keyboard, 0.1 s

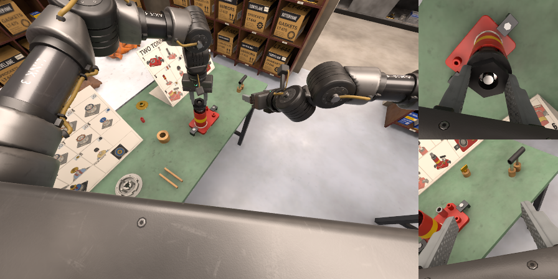R 176 431 451, -23 59 78, 96 0 29, 78. L -43 497 482, 0 100 0, -100 0 8, 42. Base. Camera 670, 0 86 51, 100 0 0

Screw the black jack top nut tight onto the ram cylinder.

L> x10
